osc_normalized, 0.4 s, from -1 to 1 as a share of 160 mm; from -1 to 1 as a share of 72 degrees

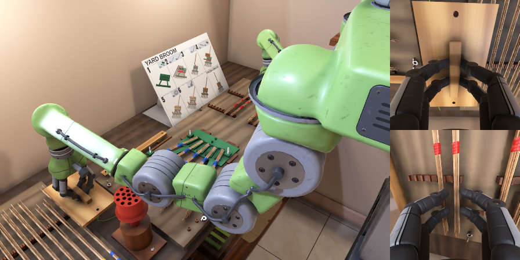R 450 -559 56, -23 0 -97, 97 1 -23, 17, tips 18 -16 147, 18 17 147, -18 16 146, -18 -16 147. L 610 330 94, 0 0 -100, 0 100 0, 12, tips 18 13 146, 18 -14 146, -18 -14 146, -18 13 146. Base. Camera -34 554 748, 52 -61 -60, -77 -64 -2

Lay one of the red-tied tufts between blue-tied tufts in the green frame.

[-0.006, -0.023, -0.087, 0.000, 0.000, 0.000, 0.73, 0.000, 0.000, 0.000, 0.000, 0.000, 0.000, 0.000, 0.000, 0.000, 0.000, 0.000, 0.000, 0.001, -0.002, 0.000, 0.000, 0.000, 0.000, 0.99, 0.000, 0.000, 0.000, 0.000, 0.000, 0.000, 0.000, 0.000, 0.000, 0.000, 0.000, 0.000, 0.000, 0.000, 0.000]
